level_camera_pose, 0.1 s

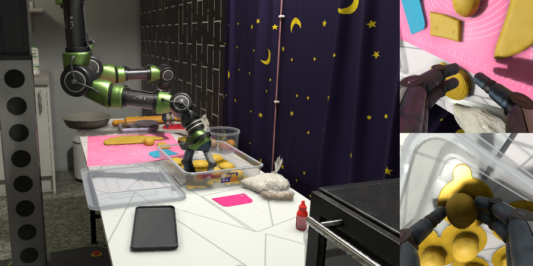R 1 447 1325, 0 100 0, -82 0 57, 38, tips 0 -36 145, 12 19 146, -12 20 146. L -141 397 1914, 18 89 -42, -35 46 82, 20, tips 0 19 145, 12 -18 146, -12 -18 146. Base. Camera 1232, 0 22 97, 100 -1 0
R500612581500600500418500557038t500500500i500500500m500500500 L465599728518589458465546582020t500500500i500500500m500500500 B500500500

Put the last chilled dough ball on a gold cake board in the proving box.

R500613581500600500418500557024t500505499i500498500m500496499
